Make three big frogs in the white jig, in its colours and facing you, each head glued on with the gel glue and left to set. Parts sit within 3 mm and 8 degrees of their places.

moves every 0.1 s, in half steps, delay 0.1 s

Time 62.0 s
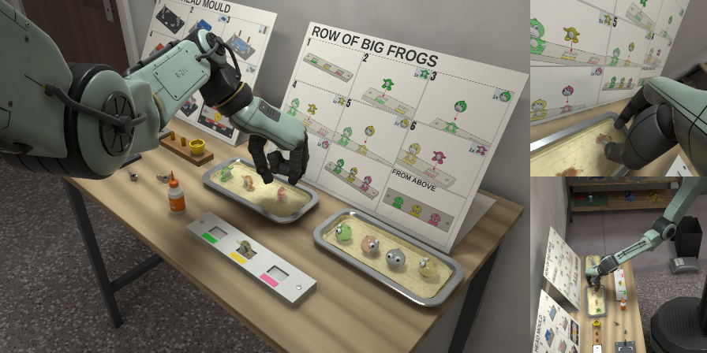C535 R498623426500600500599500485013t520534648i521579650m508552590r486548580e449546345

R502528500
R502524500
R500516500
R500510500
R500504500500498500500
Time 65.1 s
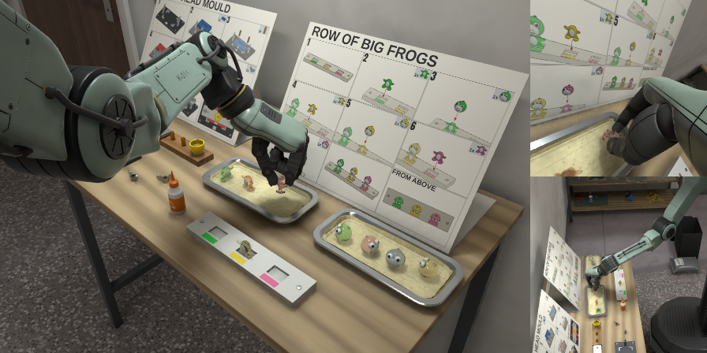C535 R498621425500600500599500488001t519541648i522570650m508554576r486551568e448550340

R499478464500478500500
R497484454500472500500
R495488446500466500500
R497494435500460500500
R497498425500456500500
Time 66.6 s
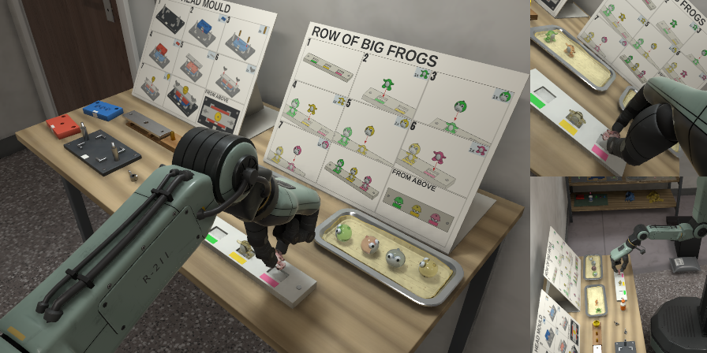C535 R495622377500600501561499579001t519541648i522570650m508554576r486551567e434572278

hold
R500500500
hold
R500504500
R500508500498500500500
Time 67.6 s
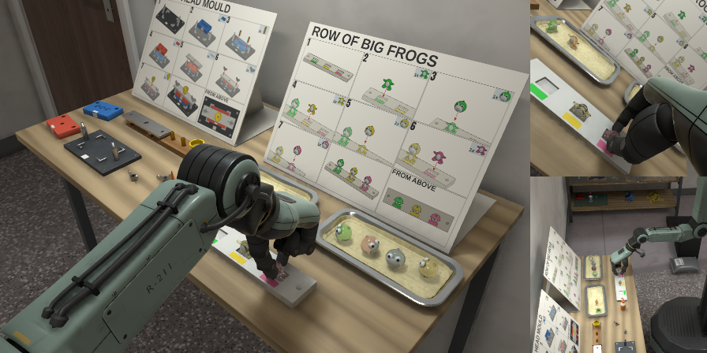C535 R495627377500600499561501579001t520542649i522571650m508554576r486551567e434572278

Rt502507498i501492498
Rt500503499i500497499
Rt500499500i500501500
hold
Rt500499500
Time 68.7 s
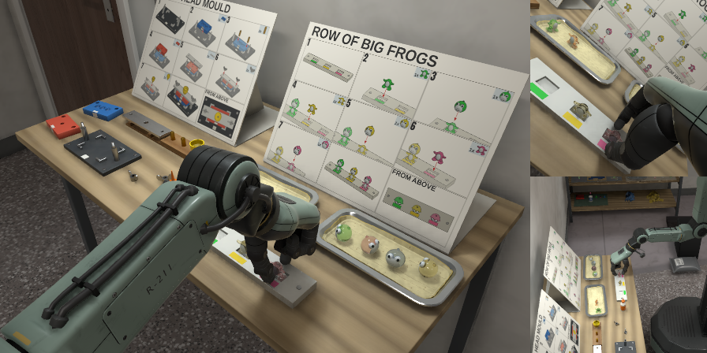C535 R495627377500600499561501579015t519533649i520581650m508554579r486550572e434572278

Rr500499506
Rm500501504r500499505
Rm500500503r500499503
Rm500500503
Rm500500502
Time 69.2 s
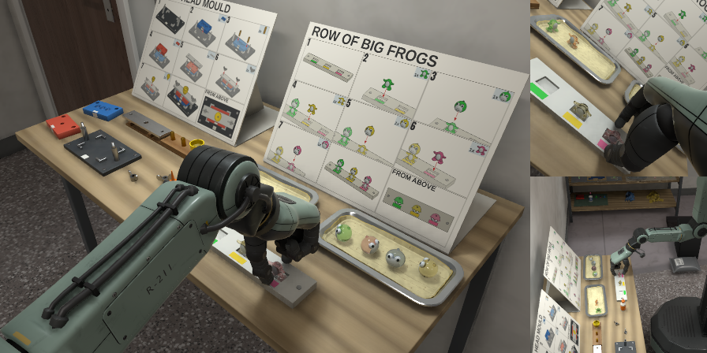C535 R495627377500600499561501579018t519530649i520582650m508553587r486549580e434572278

Rm500500502
hold
R500492500
R500480500
R498470502
R498462509500498502500t500502500i500499500
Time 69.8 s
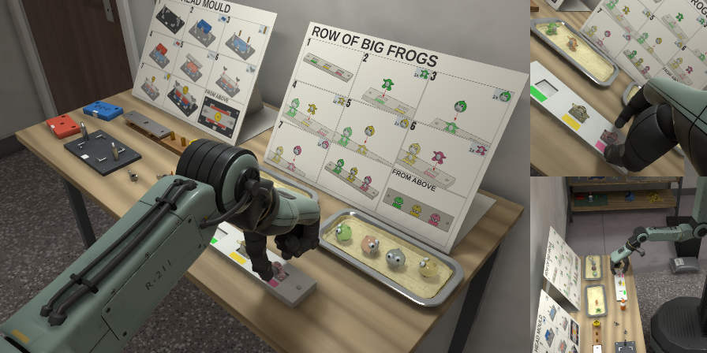C535 R495623377500600499561501579017t519530649i520582650m508552590r486548580e434572278

R491462528500490502500t500505500i500495500
R482464553500482500500
R474476575500476500500i500497499
R469488590500472500500t501500500i500499500
R468494596500468500500t500501500i500498500
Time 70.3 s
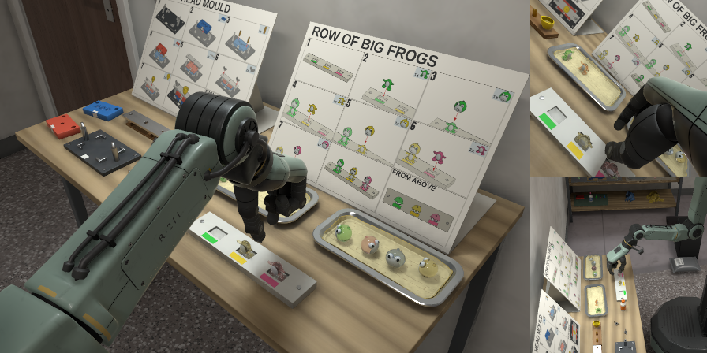C535 R490616390500600499549501587010t519535649i521577650m508552590r486548580e438572286

R466496597500468502500t501504499i501495499m500500498r500500498
R468498594502468502500t500501500i500499500m499500500r501500500
R468500596502468500500r500500501
R466500597502468500500m500500501r500500501
R466498597502468502500
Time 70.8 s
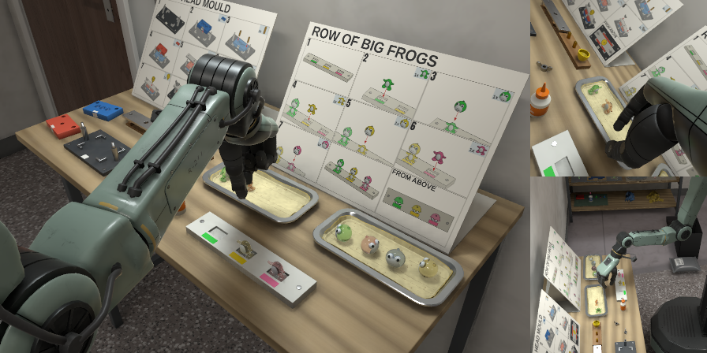C535 R481616417500600498520502598008t520536649i521576650m508552590r487548580e446567306

R468500594502470502500
R470504592502470502500
R471510581504472501500
R477514566504478501500
R486520540502488502500
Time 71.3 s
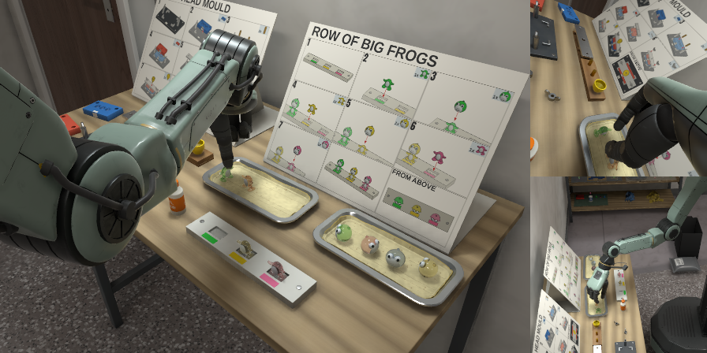C535 R473617441500600499492501600009t520536649i521576650m508552590r487548580e452557329

R493522518502494500500
R499516504
hold
hold
hold
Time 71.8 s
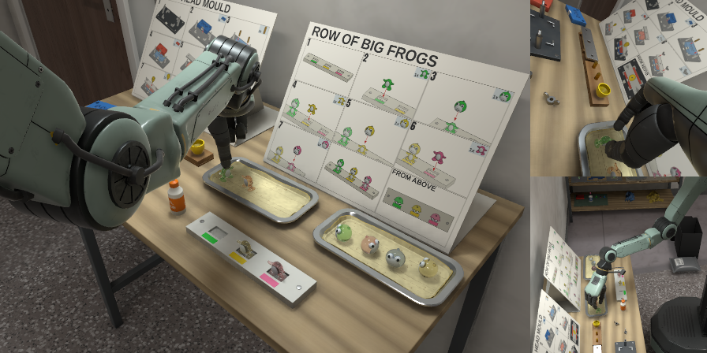C535 R471621445500600500488500599009t520536649i521576650m508552590r487548580e453553335

R498512502
R498522502
R498528502
R500528500
R500524500
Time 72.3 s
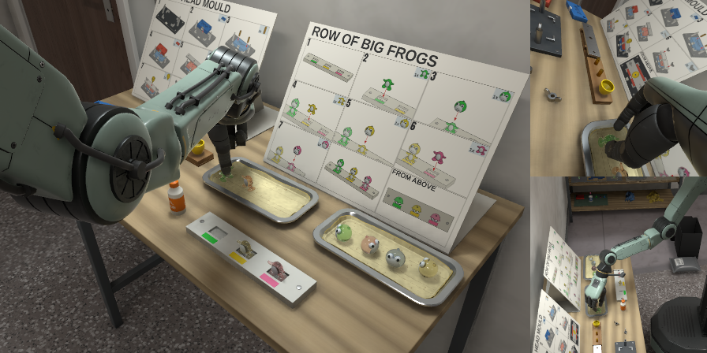C535 R471626446500600500488500599009t520536649i521576650m508552590r487548580e453552336

R500518500
hold
R500502500
hold
Rt500502500i500499500
Rt500505500i501495500
hold
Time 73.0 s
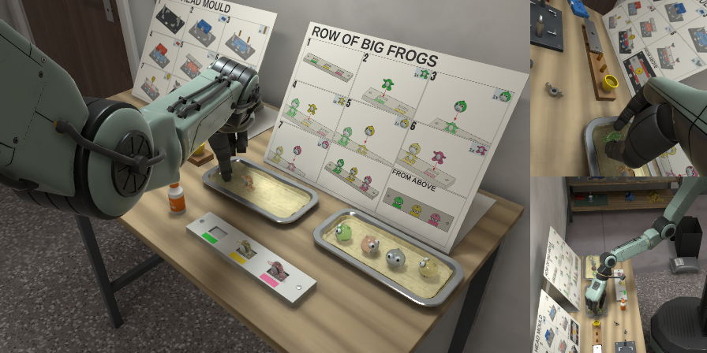C535 R471629446500600500488500599009t520536649i521576650m508552590r487548580e453552337

Rt500505500i501495500
Rt500501500i500499500
Rt500504498i500496498m500500499r500500499
Rt501508497i501492497m500499496r500500496
Rt501510497i502490497
Ri501491498m500500496r500500496
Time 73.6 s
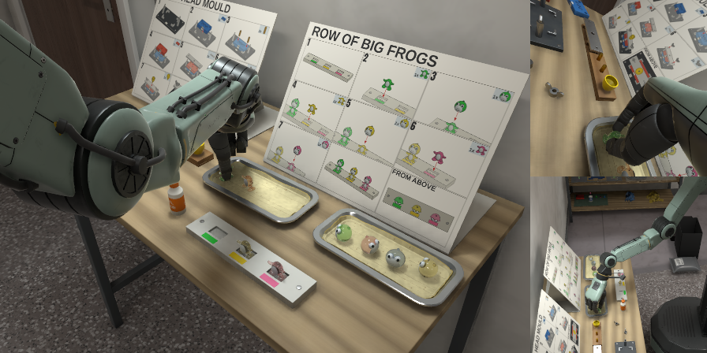C535 R471629446500600500488500599002t520540648i521572650m508552588r487548578e453552337

Rm500500496r500500497
Rm500500496r500500497
Rm500500496r500500497
Rm500500496r500501497
R500498500
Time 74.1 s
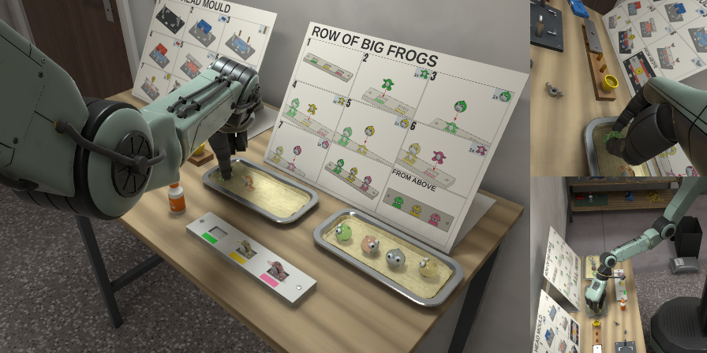C535 R471629446500600500488500599001t520541648i521572650m508552581r487549572e453552337

R500488500m500500496r500501497
R500476498
R501466494500504500500
R500462490500510500500m500502499r500501498
R498462480500522502500
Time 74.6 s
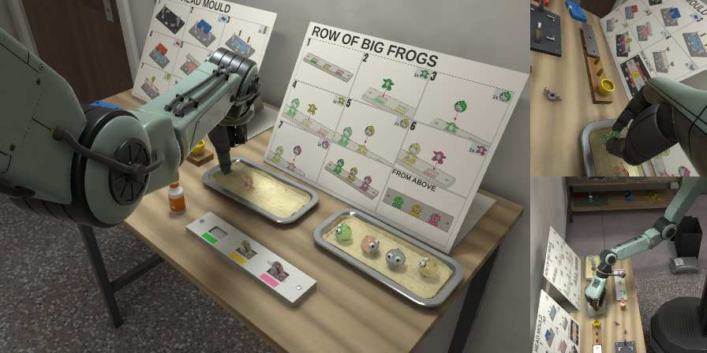C535 R471624445500600500489500599002t520541648i521572650m508552577r487550569e453553335

R499468465498534500500
R499478453498544500500
R498484447500554500500
R499492443500558500500
R498496441498560498500
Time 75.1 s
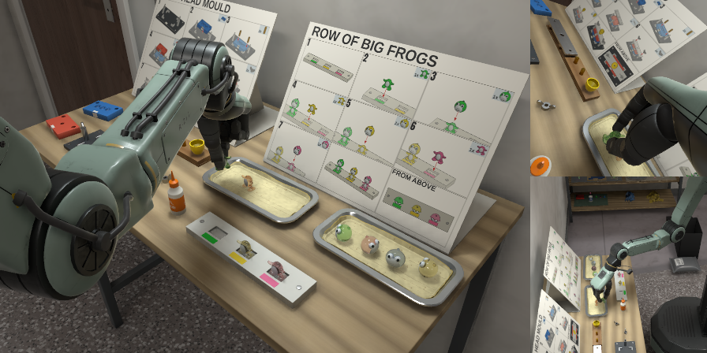C535 R471616434499600501530499596002t520541648i521572650m508554576r487551567e444563318

R498500439498562498500
R498502439498562498500
R498504437498562500500
R498504437498564500500
R500508437498564498500
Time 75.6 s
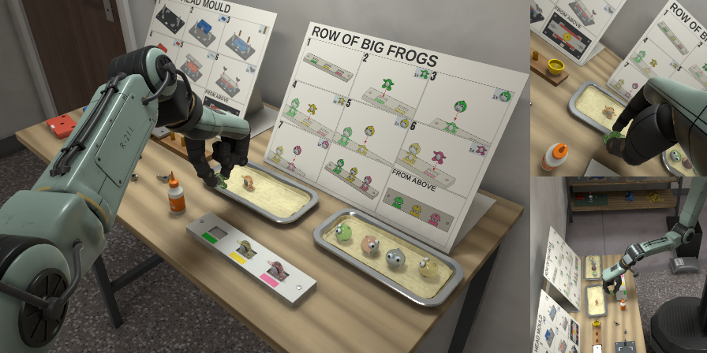C535 R470616418499600501574500568002t520541648i521572650m508554576r487551567e439567309

R500512439496562499500
R497522445496556499500
R499528455498546498500
R498534472498530500500
R500534488498514500500
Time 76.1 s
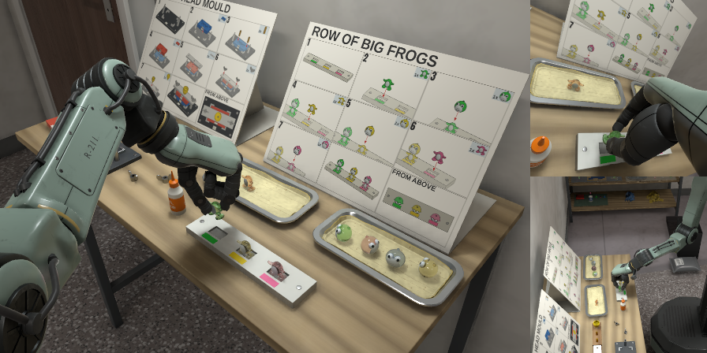C535 R470620403500600501598500520002t520541648i521572650m508554576r487551567e436568306

R500524498
R500510500498500500500
hold
hold
R500500500498502500500
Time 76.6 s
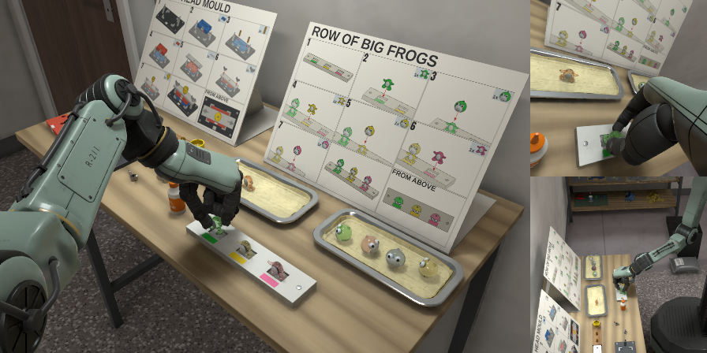C535 R470625401500600500599500514002t520541648i521572650m508554576r487551567e436568307

R500504500496506501500
R498506500496506499500
R498508500498504498500
R500510500
R500510498500502500500
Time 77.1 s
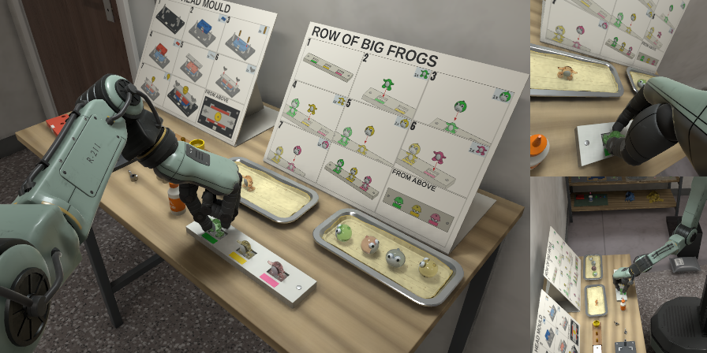C535 R470627401500600498600500510002t520541648i521572650m508554576r487551567e436567309

R500508498t500508498i502491497m500500499r500501500
hold
hold
hold
R500498498
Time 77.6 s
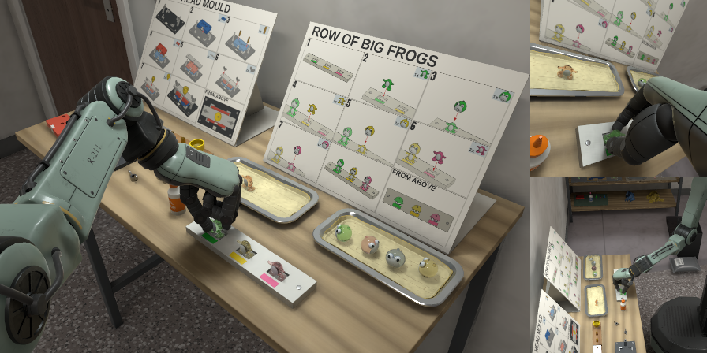C535 R470627401500600498600500509002t520542648i522572650m508554575r487552567e436567310

R500490498
hold
R500496500
hold
hold
R500500500498504500500
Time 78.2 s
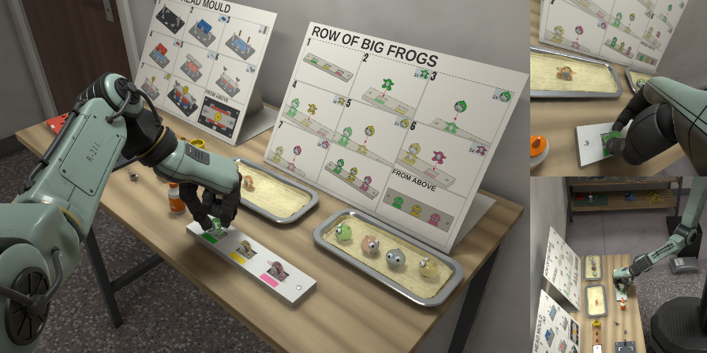C535 R470626401500600498600500509002t520541648i522572650m508554575r487552567e436567310

R500500500498508500500
R500500502500508500500
R500500502500510500500
R500500500498510500500
R500502500498510502500
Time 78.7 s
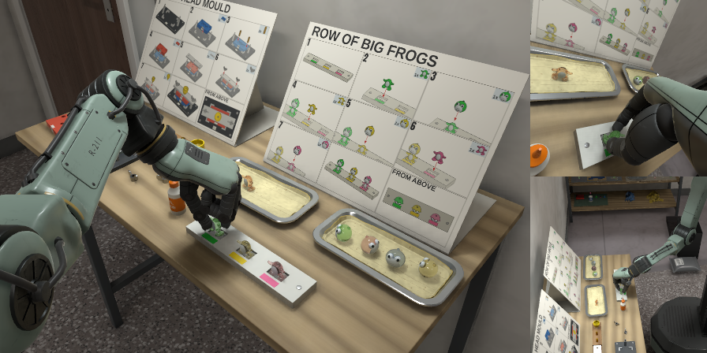C535 R470626401500600496600500500002t520541648i522572650m508554575r487552567e436566313

R498502502498508502500
R500502500498508500500
R500504500500508500500
R500506500500506500500
R500504500
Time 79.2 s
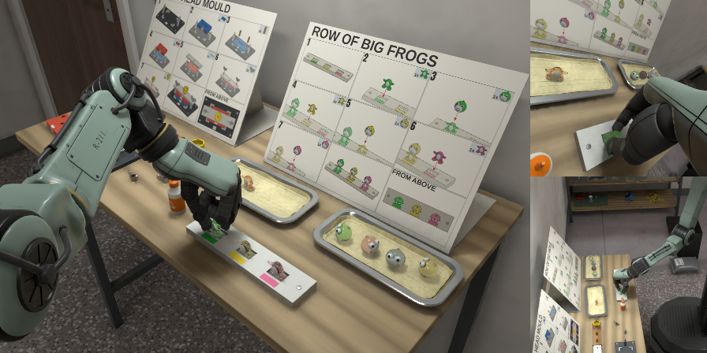C535 R470627401499600496600501493002t520541648i522572650m508554575r487552567e436565315

hold
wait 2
Rt501506498i501493498
R498500500t500502499i500498499
Rt500499500i500501500
hold
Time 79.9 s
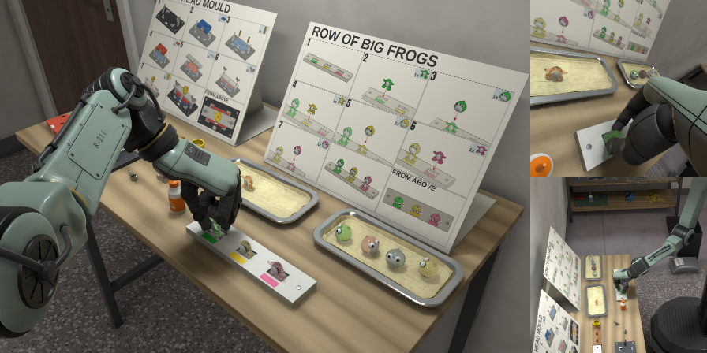C535 R470627402499600496600501493004t520541648i522573650m508554575r487552567e436565316

Rt500499500
Rt500499500i500501500
Rt500496500i500503500
Rt500493500i499507500m500498503r500499503
Rt500492500i498507500m500499507r500499506
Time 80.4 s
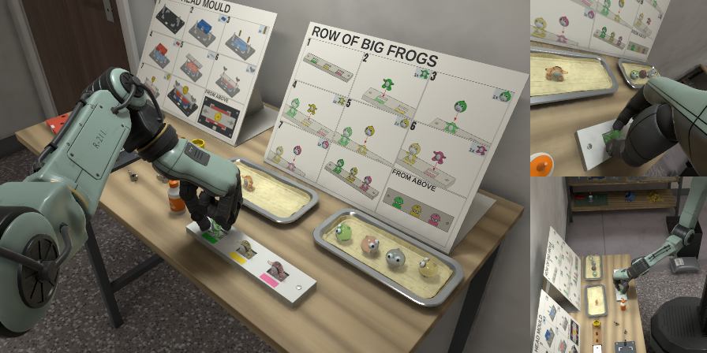C535 R469627402499600496600501493009t519537648i522577650m508553576r487551568e436565316

Rm499501509r500499506
Rm499501508r500499507
Rm500500506r500499506
Rm500499505r500498505
hold
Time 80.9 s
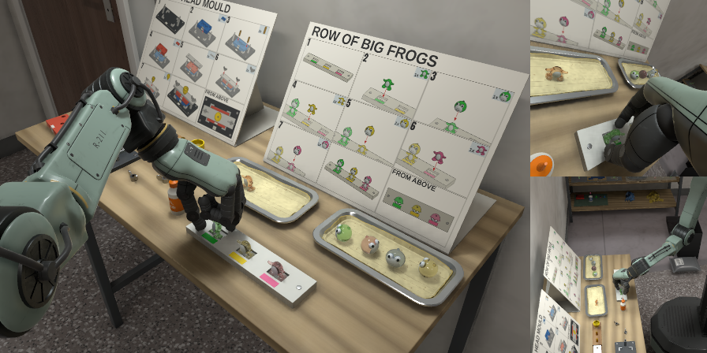C535 R469627402499600496600501493017t519531648i520582650m508553587r487549578e436565316

hold
R502500500499488504500t500502501i500497500m500500501r500500501
R504500501496474509500t500503500i500495499r500501500
R505500503494464511500t500500501i500498500r500500501
R507498503495460513500t500501500
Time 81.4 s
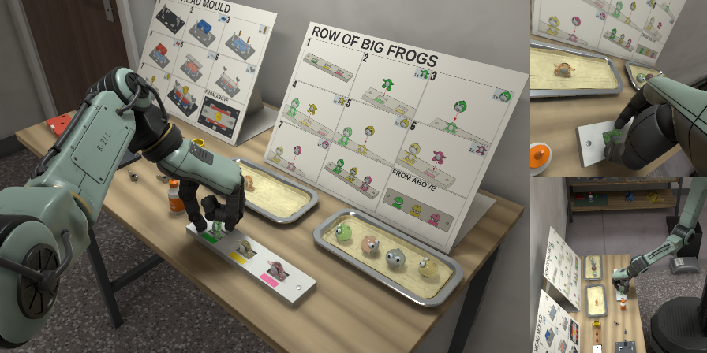C535 R470627402495600493600506506013t519533649i520579650m508552589r487549580e436565314

R506500501495458513500
R505500503495458513500
R503500504496464511500
R502500502498474509500t500502500i500498500
R502500500499486504500t500505500i501494500
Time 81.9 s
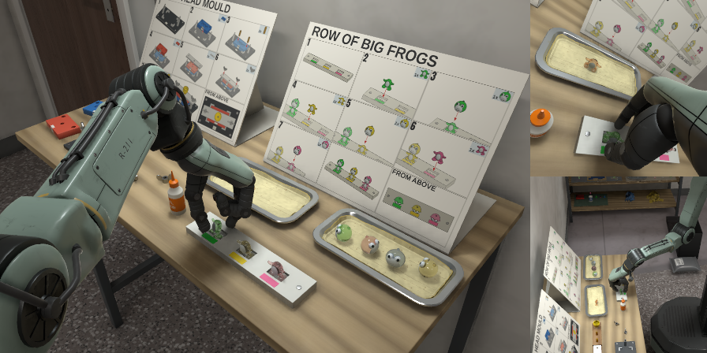C535 R471627402487598484588519543013t520533649i520580650m508552589r487548580e439567310

R502500500t500505500
Rt500505500i501494500
Rt500505500i501494500
Rt500505500
Rt500505500i501494500
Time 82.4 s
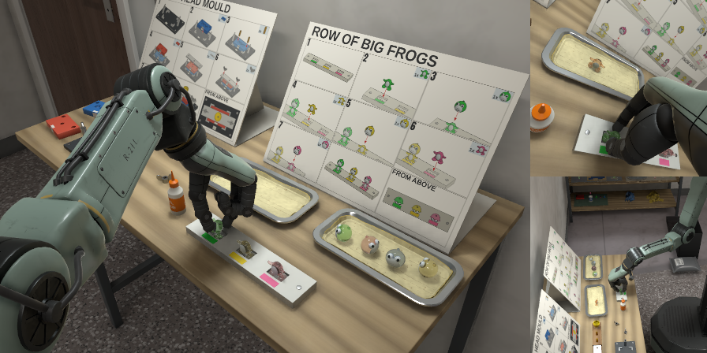C535 R471627402487598483588519544003t520540649i522571651m508552589r487548580e439567310

Rt500503499i500496499r500500499
Rt501507497i501493497m500500497r500500497
Rt501510496i501490496m500500496r500500496
Rr500500496
Rt501511497m500500496r500500496
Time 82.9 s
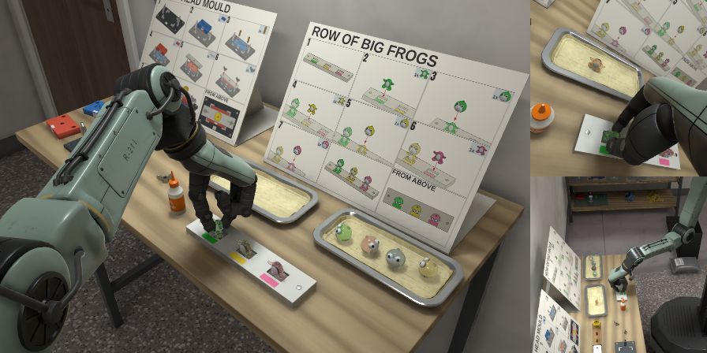C535 R471627402487598483588519544001t520541648i522570650m508552586r487548577e439567310

Ri502490497m500500496r500500497
Rm500500496r500500497
Rm500500496r500501497
hold
R498496498504494497500m500500496r500501497
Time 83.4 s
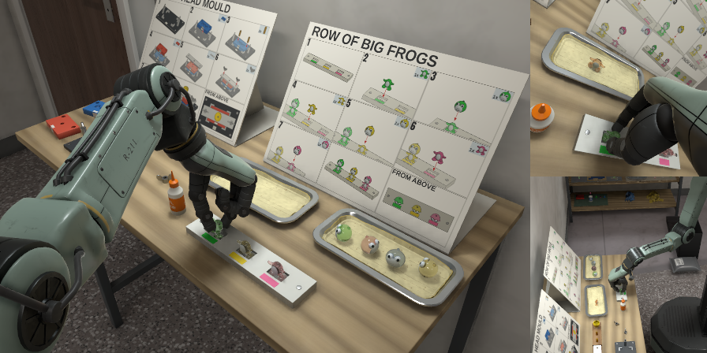C535 R471627402487598483588519544001t520541648i522570650m508553580r487549572e439567310

R497492496509488492500
R497492496512484489500m500501497r500501497
R497496496514482489500
R497498496514482489500
R497500495514482489500r499502499
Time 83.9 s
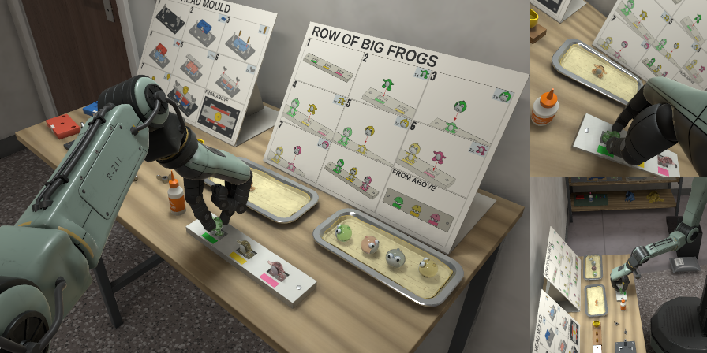C535 R471625402498600493581506558001t520541648i522570650m508554576r487550568e437570300

R497500496514482489500
R495500497514482489500
R495500497514484489500
R497502495511486492500
hold
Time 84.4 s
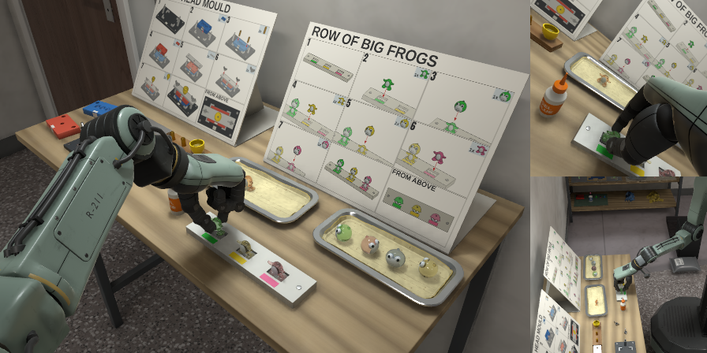C535 R470625401508600504571492569001t520541648i522570650m508554576r486552567e436571290

R502500500502498500500
R500500502502500500500
R500500500
hold
R500504500500502500500
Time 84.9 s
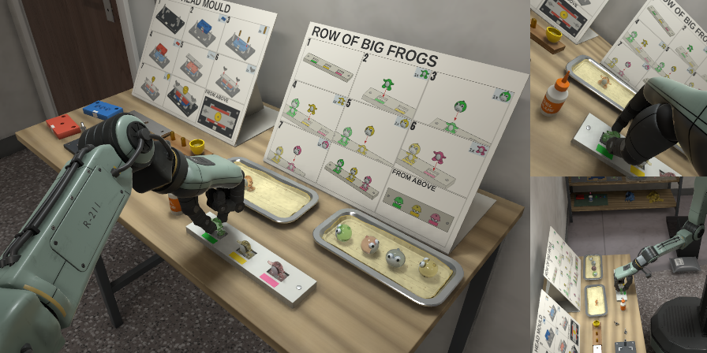C535 R470625401508599506570489571001t520541648i522570650m508554576r486552567e435571288

R500508500500504500500
R500510500500504500500
R500510500
R500506500
hold
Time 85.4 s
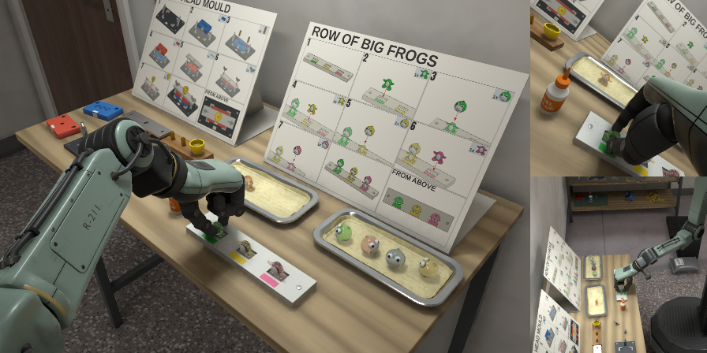C535 R470627401509599506571489569001t520541648i522570650m508554576r486552567e435571288

hold
Rt501505499i501495499
Rt499500500i500499500
Rt500499500i500501500
hold
Rt500499500i500501500
Rt500499500i500501500
Rt500495500i499505500m500500501r500500501
Rt500490500i498510499m500499506r500498505
Rt500487500m500499505r500499506
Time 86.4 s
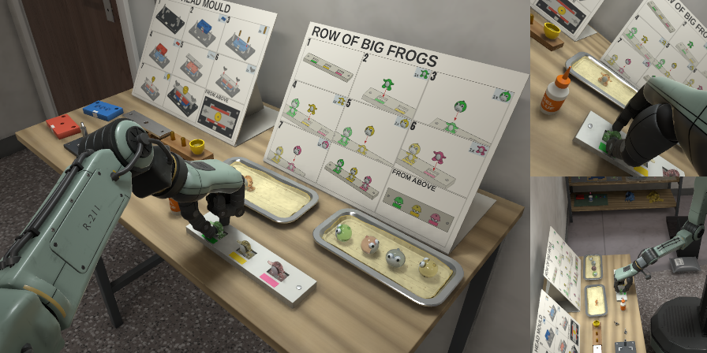C535 R470627401509599506572489569009t519537648i521576650m508553578r486552569e435571288

Rt500488500m500499509r500499506
Rt500491500r501499506
Rt500499500m500500506r501498505
Rt500504500r501498505
Rm500500503r500499503
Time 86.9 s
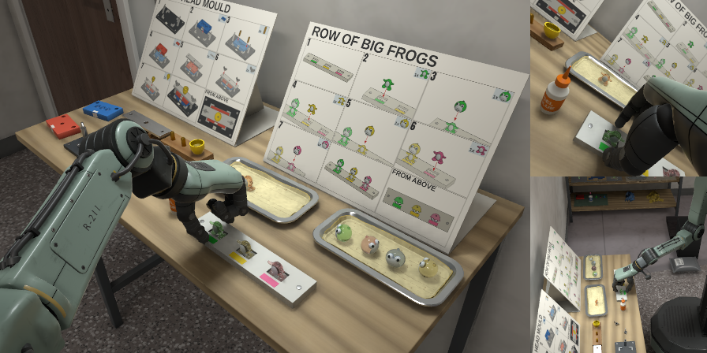C535 R470628401509599506572490569022t519526648i520582650m508552587r487549577e435571288

Rt500504500
hold
hold
R500490500
R500478500
R500464502503496504500
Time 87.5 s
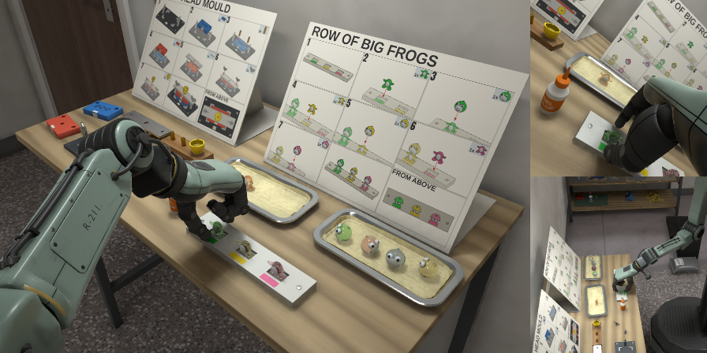C535 R470627401509599506572489569017t520530648i520582650m508552590r487548580e435571288

R499456506508492509500t500496500i499503500
R498458511514484518500t500493500i499506500
R497466515517478525500
R498474519518476529500
R498480521518476531500t500499500
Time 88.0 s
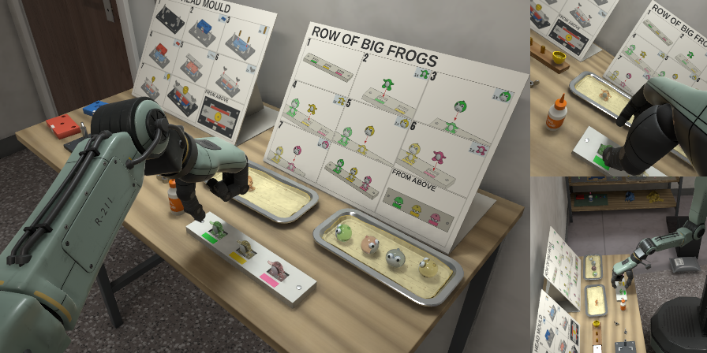C535 R469617404495599516564491576026t520525648i519587650m508552590r487548580e436572286

R498486521518476531500
R500490520517476531500
R498492521515474534500
R498496521513474536500
R496500523511474536500
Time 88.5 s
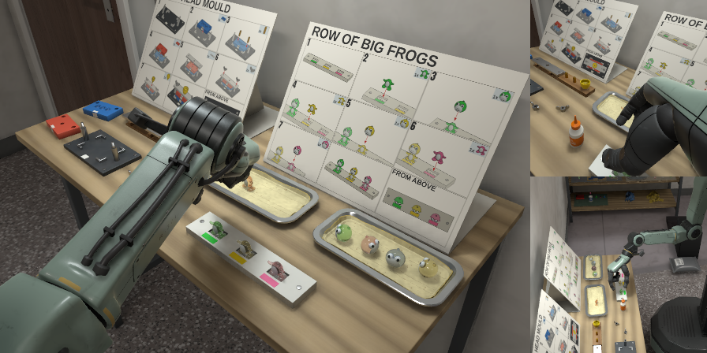C535 R467612410462589525547495588027t519524648i519588650m508552590r487548580e440571290

R495504527510474539500
R493508528510474539500
R493512524507476535500
R490518520504480530500
R489522516502484522500
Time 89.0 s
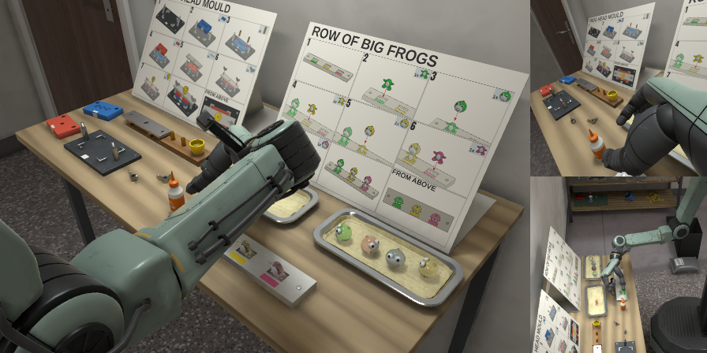C535 R463613417428567519524499597027t519524648i519588650m508552590r487548580e452567305

R486526513501488516500
R487530507
R488528502
R494514499500500500500
hold
